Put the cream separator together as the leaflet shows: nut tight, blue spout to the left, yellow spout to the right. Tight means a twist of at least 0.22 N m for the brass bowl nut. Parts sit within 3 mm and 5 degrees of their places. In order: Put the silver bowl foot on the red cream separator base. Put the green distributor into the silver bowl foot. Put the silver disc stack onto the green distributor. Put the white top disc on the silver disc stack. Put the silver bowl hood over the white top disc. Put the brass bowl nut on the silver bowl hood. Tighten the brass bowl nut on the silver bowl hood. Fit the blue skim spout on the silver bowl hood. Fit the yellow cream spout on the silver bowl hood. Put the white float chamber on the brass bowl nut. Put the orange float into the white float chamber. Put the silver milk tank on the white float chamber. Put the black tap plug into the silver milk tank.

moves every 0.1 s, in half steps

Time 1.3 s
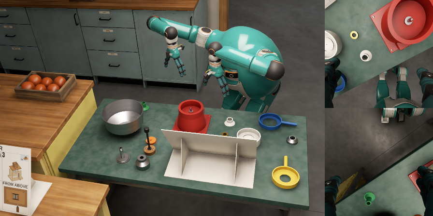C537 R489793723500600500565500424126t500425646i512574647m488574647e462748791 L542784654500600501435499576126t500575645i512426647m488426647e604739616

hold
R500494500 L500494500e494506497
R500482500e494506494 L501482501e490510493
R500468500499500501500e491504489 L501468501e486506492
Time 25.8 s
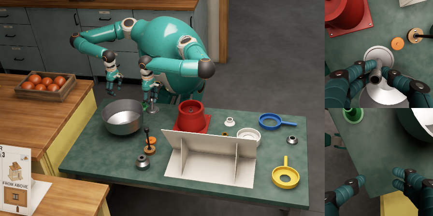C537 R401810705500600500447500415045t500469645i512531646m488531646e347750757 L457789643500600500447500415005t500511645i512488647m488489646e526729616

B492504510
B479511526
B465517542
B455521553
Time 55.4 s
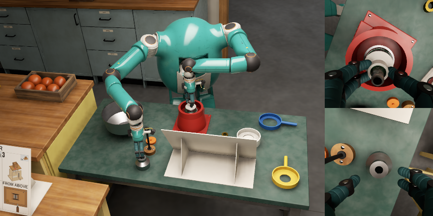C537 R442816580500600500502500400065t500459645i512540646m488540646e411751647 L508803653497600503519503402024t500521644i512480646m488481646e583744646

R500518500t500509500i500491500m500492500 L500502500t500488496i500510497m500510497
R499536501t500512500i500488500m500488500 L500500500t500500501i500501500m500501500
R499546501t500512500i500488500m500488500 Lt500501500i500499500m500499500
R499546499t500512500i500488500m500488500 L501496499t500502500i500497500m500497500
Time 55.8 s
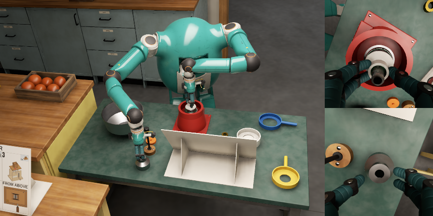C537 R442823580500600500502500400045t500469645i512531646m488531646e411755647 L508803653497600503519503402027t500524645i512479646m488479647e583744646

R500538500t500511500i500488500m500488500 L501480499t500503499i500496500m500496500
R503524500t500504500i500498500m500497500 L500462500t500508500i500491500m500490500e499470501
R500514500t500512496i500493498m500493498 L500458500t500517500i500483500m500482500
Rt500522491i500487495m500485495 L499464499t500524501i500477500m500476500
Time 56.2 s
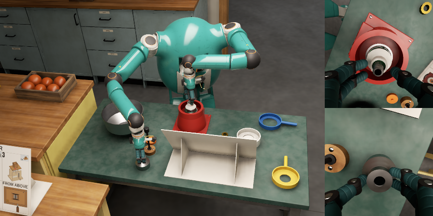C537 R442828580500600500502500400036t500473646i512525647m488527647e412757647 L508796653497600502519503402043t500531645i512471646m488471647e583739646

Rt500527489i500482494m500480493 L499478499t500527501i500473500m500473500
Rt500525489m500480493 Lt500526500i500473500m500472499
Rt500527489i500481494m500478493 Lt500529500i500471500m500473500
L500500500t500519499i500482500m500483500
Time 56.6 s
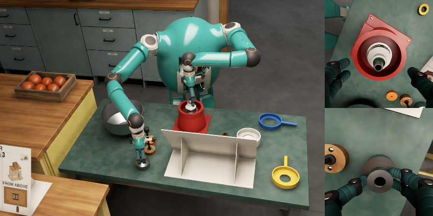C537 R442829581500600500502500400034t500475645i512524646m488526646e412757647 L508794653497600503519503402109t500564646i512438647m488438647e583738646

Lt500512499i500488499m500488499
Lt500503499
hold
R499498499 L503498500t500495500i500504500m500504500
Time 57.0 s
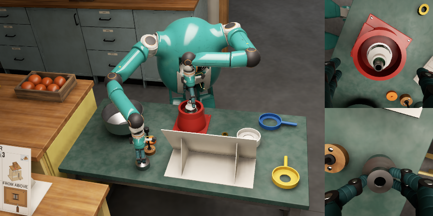C537 R442829581500600500502500400034t500475645i512524646m488526646e412757647 L508793653497600503519503402126t500575645i512427647m488427646e583738646

R500482500 L521490504t500487500i500512500m500512500
R500460500 L543478508i500512500m500512500
R503428500 L567466512t500490500i500511500m500511500
R503406503e490452502 L584458518500500497500t500493500i500511500m500511500
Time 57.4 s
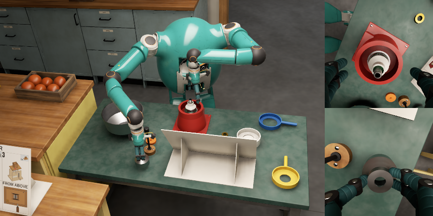C537 R442823580500600500502500400034t500475645i512524646m488526646e411754648 L514790654497600502519503402108t500563646i512438647m488438647e592735648

R504394504e492446503 L589454520t500494500i500511500m500512500
R506392508501500499500e494452503 L591454519t500495500i500511500m500511500
R510392513e497454503 L591456519499500499500t500494500i500504500m500504500
R516396518e500456500 L592458520t500493500i500504500m500505500
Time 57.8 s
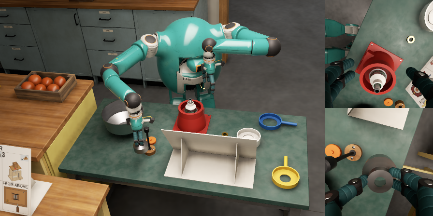C537 R444798582500600500502500400034t500475645i512524646m488526647e409743648 L537779659498600501519501402088t500556646i512451647m488451647e611729656

R523398525e499456504 L592456520500500497500t500492500i500503500m500503500
R530410535e500464503 L594458519t500501500i500504500m500504500
R539428543e497472506 L592460517t500491500i500511499m500511499
R550456555e493478510 L586470517500500497500t500497500i500501500m500501500
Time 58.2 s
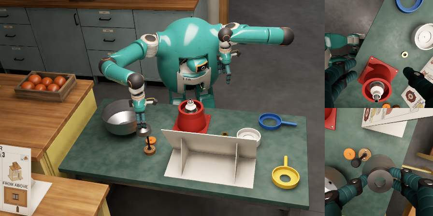C537 R450779589500600500502500400034t500475645i512524646m488527647e408735649 L557770663499600501519501402078t500551646i512455647m488456647e630725672

R559476566 L567484515t500494500i500503500m500503500
R564490574 L545498511t500501499i500496500m500495500
R569498578 L523502503i500497500
R570498577
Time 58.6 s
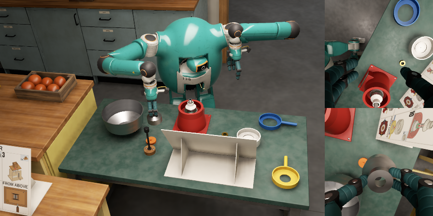C537 R464776605500600500502500400034t500475645i512524646m488527647e407733651 L568768666500600500519500402074t500547645i512456647m488456646e639724683

R572496578500500500500 L500500500
R572496578
R570496577
R570498577
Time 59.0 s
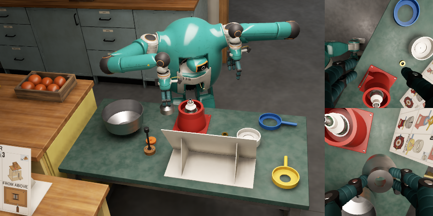C537 R480775623500600499502499400034t500475645i512524646m488526647e411733648 L568768666500600500519500402076t500547645i512454647m488454646e639724683

R572496578e544488476
R572496578e551486474
R570498580e558488473
R569500576
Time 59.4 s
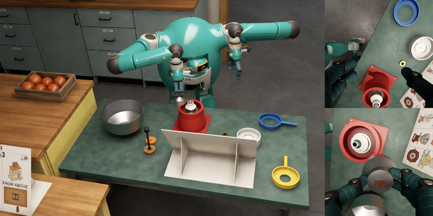C537 R495775640500600499502499400034t500475645i512524646m488527647e422730642 L568768666500600500519500402076t500547645i512454647m488454646e639724683

R564508571
R556514563
R537526542
R519530518
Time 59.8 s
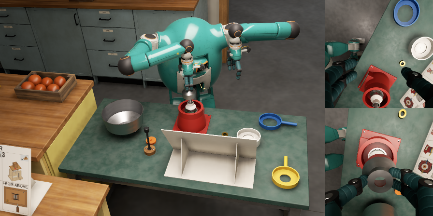C537 R507779653500600500502500400034t500475645i512525646m488527647e435730637 L568768666500600500519500402076t500547645i512454647m488454646e639724683

R506520506
R500506500
hold
hold
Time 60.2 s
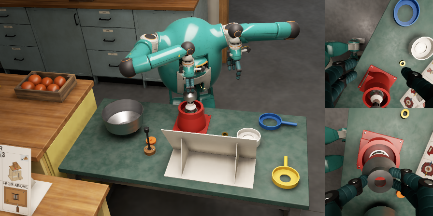C537 R508782654500600500502500400034t500475645i512524646m488527647e436732637 L568768666500600500519500402076t500547645i512454647m488454646e639724683

R501504499501500501500
R503514497503500503500
R501524499503500503500
R500532500
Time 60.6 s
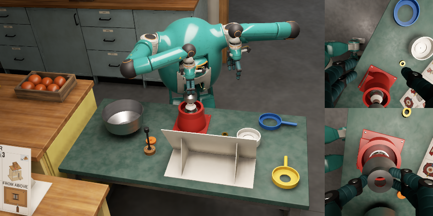C537 R508785654499600502502502400034t500475645i512524646m488527647e437734636 L568768666500600500519500402076t500547645i512454647m488454646e639724683

R500536500
R500538500
R500538500
R500536500
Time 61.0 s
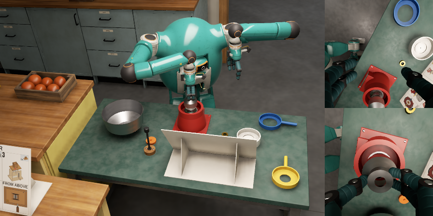C537 R508794654499600502502502400034t500475645i512524646m488527647e437739636 L568768666500600500519500402076t500547645i512454647m488454646e639724683

R500536500
R500536500t500526490m500477492
R499530501
R499528501
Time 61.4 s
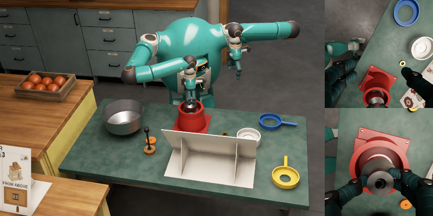C537 R509799654499600501502501400033t500475645i512524646m488527646e437743635 L568768666500600500519500402076t500547645i512454647m488454646e639724683

R497528500t500526489m500478493
hold
hold
hold
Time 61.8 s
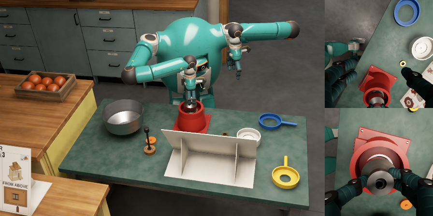C537 R509800654499600502502502400033t500475644i512524646m488527646e437744635 L568768666500600500519500402076t500547645i512454647m488454646e639724683

R496508499
R497488500
R497468500
R497450500
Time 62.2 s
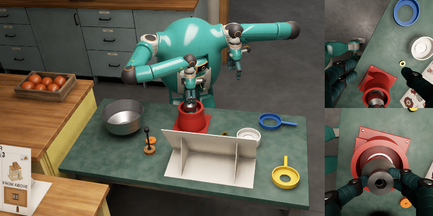C537 R508797654499600502502502400033t500476644i512523646m488528647e437742635 L568768665500600500519500402076t500547645i512454647m488454646e639724683

R499446501
R501448501
R500452500
R500460500
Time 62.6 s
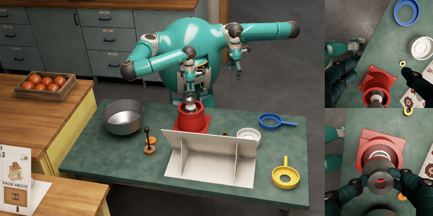C537 R508787654499600502502502400033t500476644i512523646m488528647e437735636 L568768666500600500519500402076t500547645i512454647m488454646e639724683

R500476500
hold
hold
hold
hold
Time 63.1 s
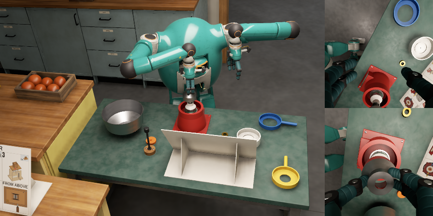C537 R508783654499600502502502400033t500476644i512523646m488528647e437734636 L568768666500600500519500402076t500547645i512454647m488454646e639724683

R501500501496500499500
R503502500493500496500e497492503
R503504500493500496500
R501506501493500496500
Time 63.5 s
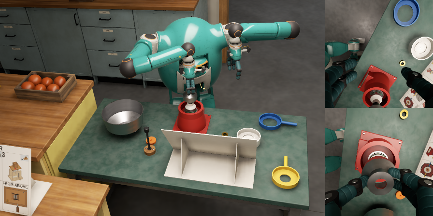C537 R509784654501600498502498400033t500476644i512523646m488528647e436733636 L568768666500600500519500402076t500547645i512454647m488454646e639724683

R501518501
R500530500
R500536500
R501536501
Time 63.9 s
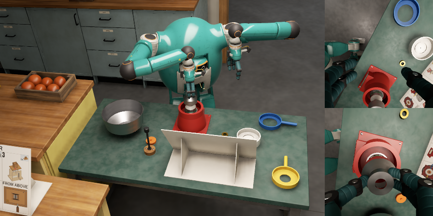C537 R509790654502600496502496400033t500476644i512523646m488528647e436736636 L568768666500600500519500402076t500547645i512454647m488454646e639724683

R500538503
R500538500
R500538500
R500536500
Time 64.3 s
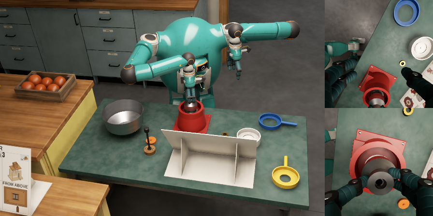C537 R509799654502600496502496400033t500476644i512523646m488528647e436742636 L568768666500600500519500402076t500547645i512454647m488454646e639724683

R500530500
R499532501
R497532500
hold
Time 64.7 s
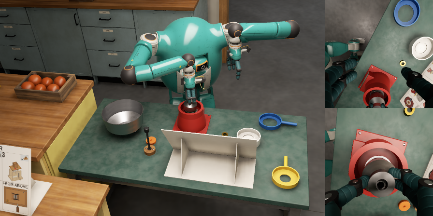C537 R509800654503600495502495400033t500477643i512524646m488529646e436743636 L568768666500600500519500402076t500547645i512454647m488454646e639724683

R501500496500500500500
hold
hold
hold
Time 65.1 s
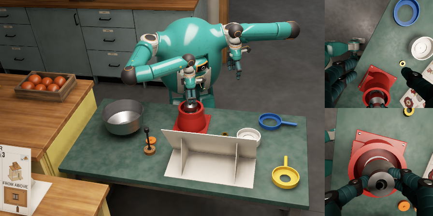C537 R509799654503600496502496400032t500477644i512523646m488528646e436743636 L568768666500600500519500402076t500547645i512454647m488454646e639724683

hold
R499480501
R499460501
R500446500
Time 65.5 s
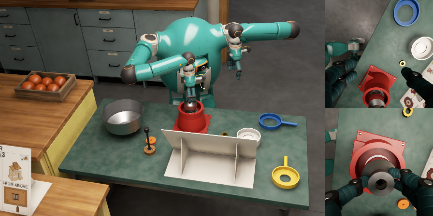C537 R509795654503600495502495400032t500477644i512523646m488528647e436740636 L568768666500600500519500402076t500547645i512454647m488454646e639724683

R500444500
R500446500
R500454500
R500472500
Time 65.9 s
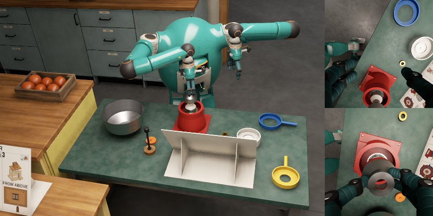C537 R509784654503600495502495400032t500477644i512523646m488528647e436734636 L568768666500600500519500402076t500547645i512454647m488454646e639724683

hold
hold
hold
R499502501499500496500
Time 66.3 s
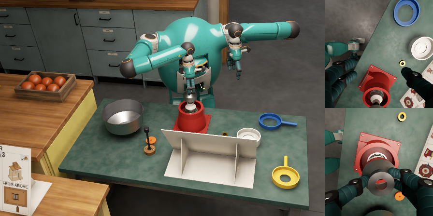C537 R509783654503600495502495400032t500477644i512523646m488528647e436733636 L568768666500600500519500402076t500547645i512454647m488454646e639724683

R496508501498500490500
R497520500
R500532500
R500538500
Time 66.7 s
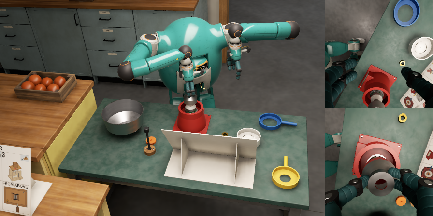C537 R509789654507600495501495400032t500477644i512523646m488528647e434737637 L568768666500600500519500402076t500547645i512454647m488454646e639724683

R500538500
R501538501
R501538501
R499538501
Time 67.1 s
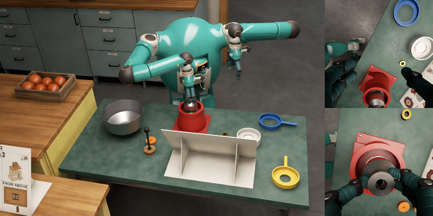C537 R509798654507600495501495400032t500477644i512523646m488528647e434743636 L568768666500600500519500402076t500547645i512454647m488454646e639724683

R499536501
R500528500
R500534500
R499536499
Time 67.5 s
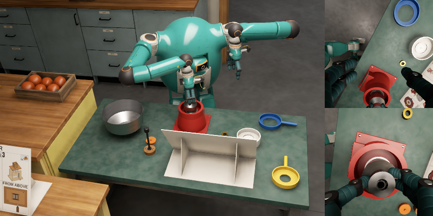C537 R509800654507600494502494400033t500477643i512524646m488530646e433745637 L568768666500600500519500402076t500547645i512454647m488454646e639724683

R500500497500500500500
Rt500519494i500484495m500478495
hold
Rt500521492
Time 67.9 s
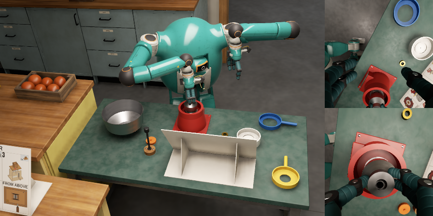C537 R509799654507600494502494400032t500476644i512523646m488528647e434744636 L568768666500600500519500402076t500547645i512454647m488454646e639724683

Rt500523491i500484495m500479494
R499498499
R500480500t500524490i500483494m500477493
R500460500
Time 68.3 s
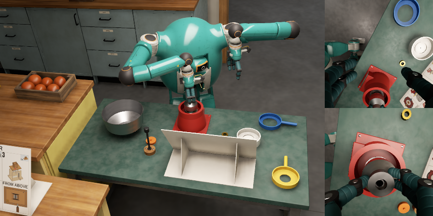C537 R509797654507600494502494400032t500477644i512523646m488528647e434744636 L568768666500600500519500402076t500547645i512454647m488454646e639724683

R500446500
R500444500
R500448500
R500454500
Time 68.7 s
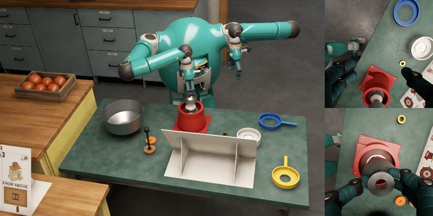C537 R509785654508600494501494400032t500477644i512523646m488528647e434737637 L568768666500600500519500402076t500547645i512454647m488454646e639724683

R500472500
hold
hold
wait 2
R499502501503500500500
